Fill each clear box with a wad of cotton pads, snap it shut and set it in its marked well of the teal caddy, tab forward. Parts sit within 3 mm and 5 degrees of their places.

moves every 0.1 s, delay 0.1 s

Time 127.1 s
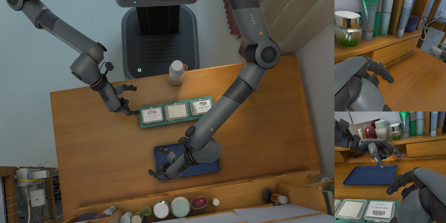C581 R471835310571569509503510401046t517503624i527589625m506544575r487540566e377807399 L493847256435570530534492594046t517496624i527411625m506456575r487460567e579794339

hold
hold
hold
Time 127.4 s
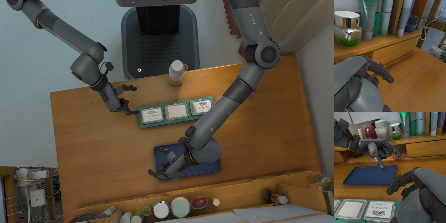C581 R471835310571569509503510401046t517503624i527589625m506544575r487540566e377807399 L493847256435570530534492594046t517496624i527411625m506456575r487460567e579794339

done
